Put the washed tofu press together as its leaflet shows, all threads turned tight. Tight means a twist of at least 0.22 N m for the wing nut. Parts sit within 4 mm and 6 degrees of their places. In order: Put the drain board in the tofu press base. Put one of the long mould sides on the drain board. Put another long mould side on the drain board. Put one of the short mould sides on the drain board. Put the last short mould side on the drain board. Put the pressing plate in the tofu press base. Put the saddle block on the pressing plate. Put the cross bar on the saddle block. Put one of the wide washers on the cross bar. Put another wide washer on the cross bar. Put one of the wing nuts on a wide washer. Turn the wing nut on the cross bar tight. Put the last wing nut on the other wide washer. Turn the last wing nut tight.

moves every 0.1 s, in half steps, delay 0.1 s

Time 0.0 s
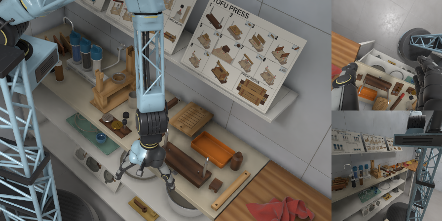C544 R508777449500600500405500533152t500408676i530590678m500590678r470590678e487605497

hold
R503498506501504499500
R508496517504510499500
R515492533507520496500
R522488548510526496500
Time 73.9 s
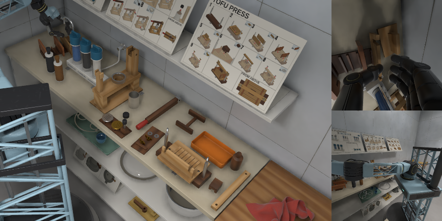C544 R384829732553584510575448540016t500479675i530519678m500519678r470518678e306762617

hold
hold
R503504497497500503500
R504508496494500506500
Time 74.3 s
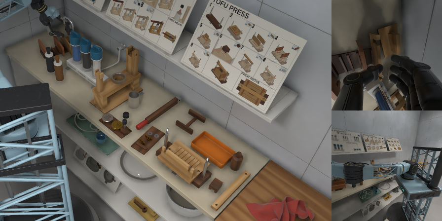C544 R384829732553584510575448540016t500479675i530519678m500519678r470518678e306767617

R506510494494500508500
R506512494494500508500
R506512492491500508500
R507512493491500508500
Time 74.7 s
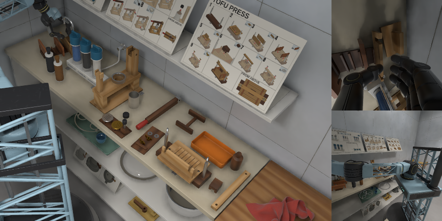C544 R385831731549587506578453543016t500479675i530519678m500519678r470518678e308765619

R506512494491500508500
R503512494491500508500
R506512494491500508500
R507510496491500508500
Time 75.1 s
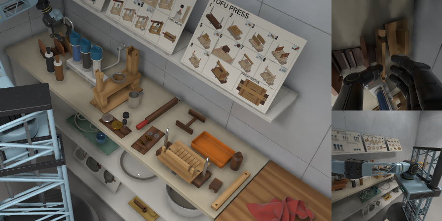C544 R386834730544590501580460545016t500479675i530519678m500519678r470518678e312763621

R504510496491500508500e523500512
R504510496491500508500e524506516
R504510496491500508500e525500514
R503508497491500508500e527494513
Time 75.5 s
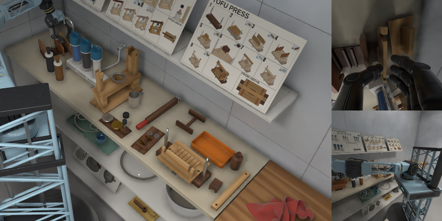C544 R387836729539592496582468547016t500479675i530519678m500519678r470518678e317763624

R504508496491500508500e527496513
R504506499493500507500
R501504499
hold
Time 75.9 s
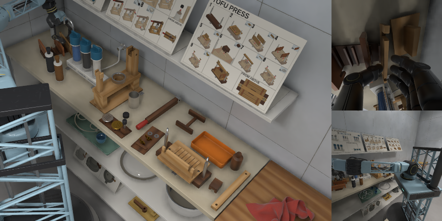C544 R387837728534593491583474549016t500479675i530519678m500519678r470518678e322763627

hold
hold
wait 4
R501506499494502506500
R504510496490502510500
